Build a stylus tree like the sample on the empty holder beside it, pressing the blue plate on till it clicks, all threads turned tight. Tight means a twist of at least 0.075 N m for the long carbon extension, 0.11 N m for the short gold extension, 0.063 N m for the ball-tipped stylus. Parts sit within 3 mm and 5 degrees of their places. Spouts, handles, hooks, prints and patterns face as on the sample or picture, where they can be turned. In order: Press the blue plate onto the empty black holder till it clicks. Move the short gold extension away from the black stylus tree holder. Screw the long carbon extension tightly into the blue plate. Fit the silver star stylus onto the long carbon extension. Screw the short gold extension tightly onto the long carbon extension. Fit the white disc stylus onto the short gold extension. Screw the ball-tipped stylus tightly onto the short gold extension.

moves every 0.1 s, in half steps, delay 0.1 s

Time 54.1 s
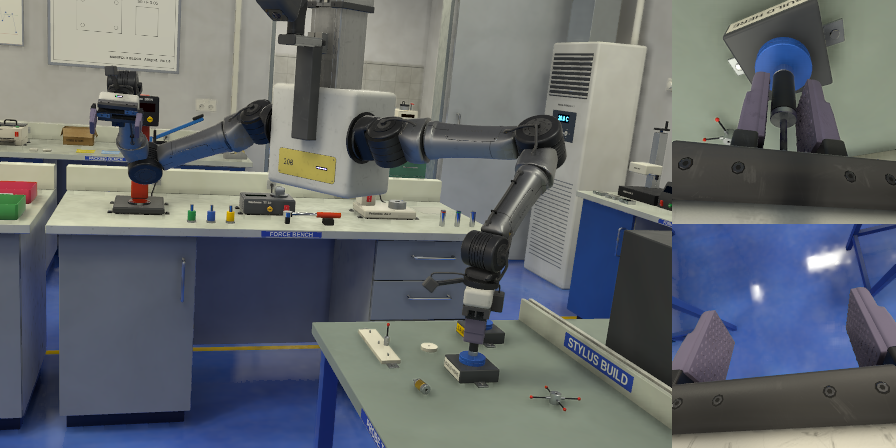C512 R366545694513557419402496482094e361578788 L577626598500600500518500598025e613530652

L500500500500392500484
L500500500500428500500
L500500500500478500500
L500500500500540500500e503506503
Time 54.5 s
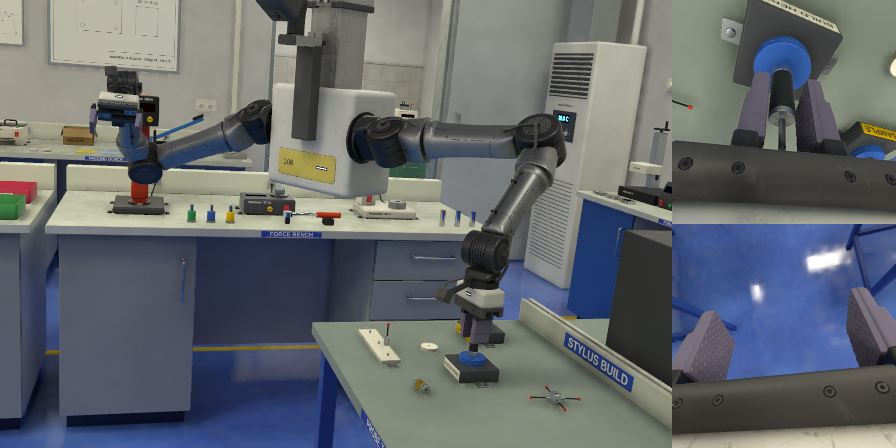C512 R366545694513557419402496482094e361578789 L577626598500600500459500591025e613529652

L500500500500588500500
L499500501500610500500
L499500501500616500500
L499500501500616500500
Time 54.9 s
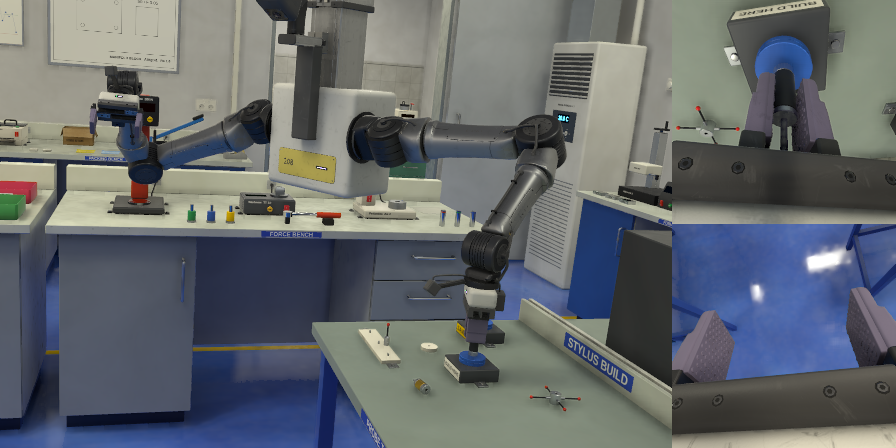C512 R366545694513557419402496482094e361577789 L578626598500600500518500598018e613530652

L499500501500614500500e500504500
L499500501500614500500
L499500501500614500500
L497500500500616500500
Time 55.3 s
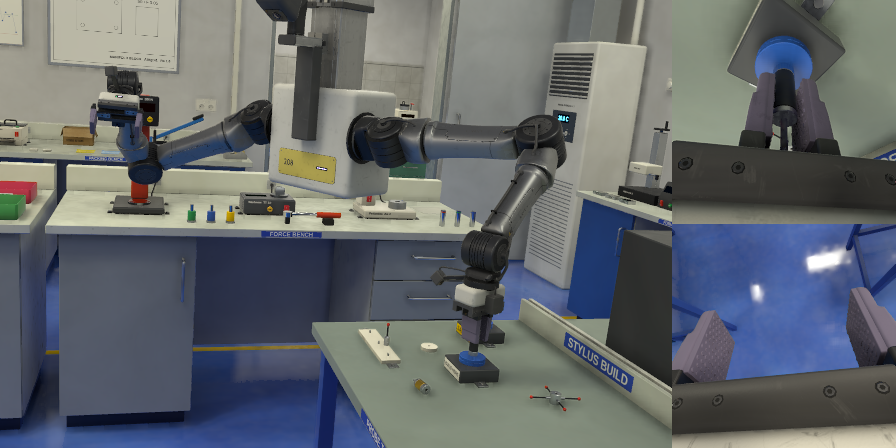C512 R366545694513557419402496482094e361578788 L578626598500600500585500553018e613530652

L497500500500616500500
L497500500501616501500e501504501
L497500500501614501500
L497500500500614500500
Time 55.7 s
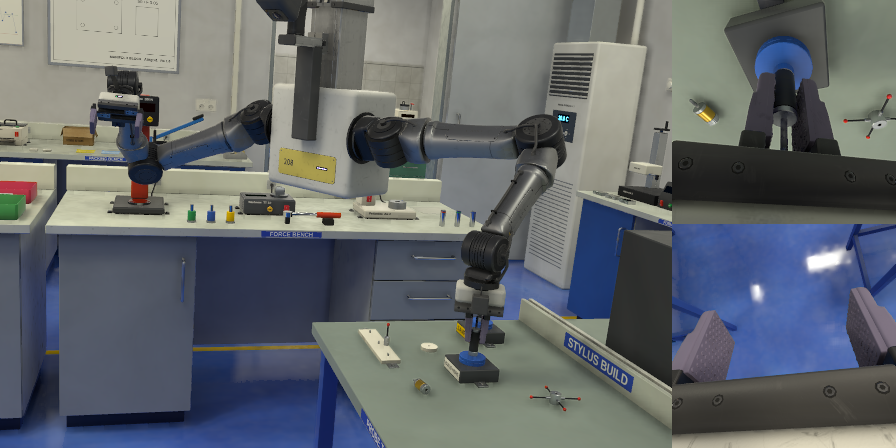C512 R366545694513557419402496482094e361578788 L578626598500600500596500472018e613530652

L497500500501616501500
L497500500501616501500
L497500500500614500500e501504501
L497500500501614501500
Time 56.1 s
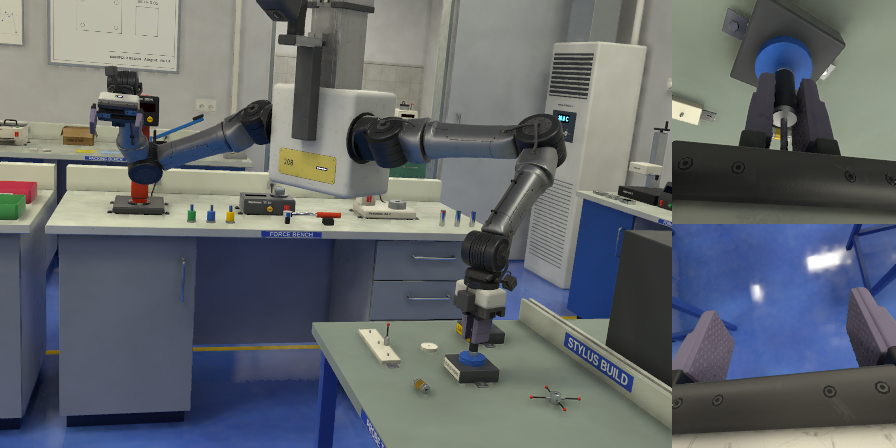C512 R366545694513557419402496482094e361578788 L578626598500600500553500415018e613529652

L497498500501616501500
L496498501500616500500
L496498501501614501500
L496498501501614501500e501504501
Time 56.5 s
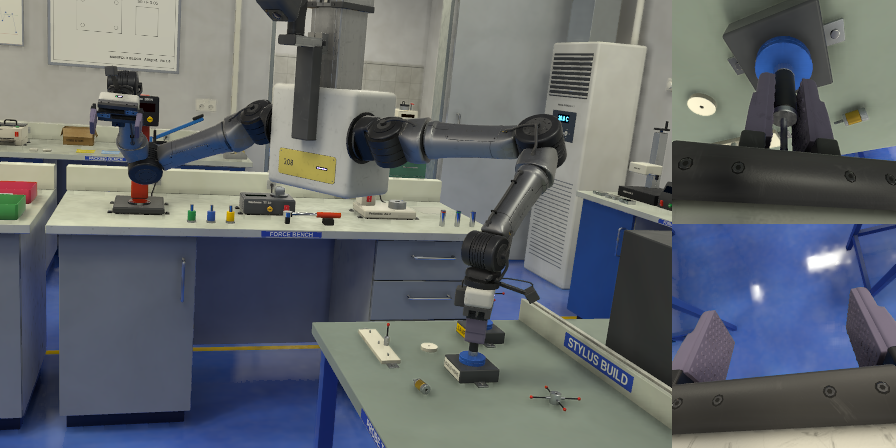C512 R366545694513557419402496482094e361578788 L578626598500600500463500407018e613530652

L496498501500616500500
L497498503500616500500
L497498503501614499500
L497498503501614499500
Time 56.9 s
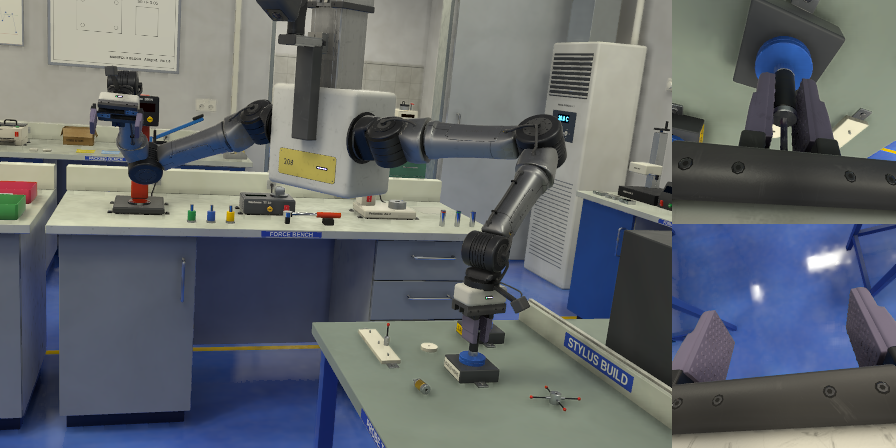C512 R366545694513557419402496482094e361578788 L578626598500600500406500465018e613530652

L497498503500608500510e500502500
L499498501501572499507
L499498501501524499500
L499500501500460500500
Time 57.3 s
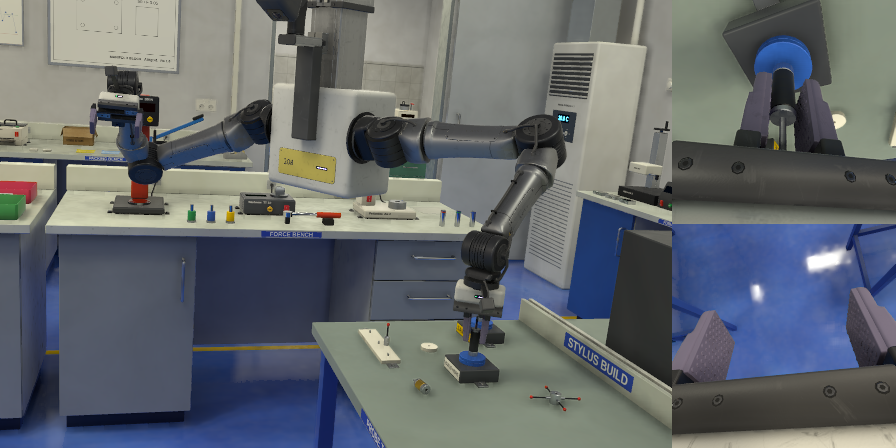C512 R366545694513557419402496482094e361578789 L577626598500600500404500527025e613530652

L500500500500412500500
L501500499500390500500e501504501
L500500500500384500500
L500500500500384500500
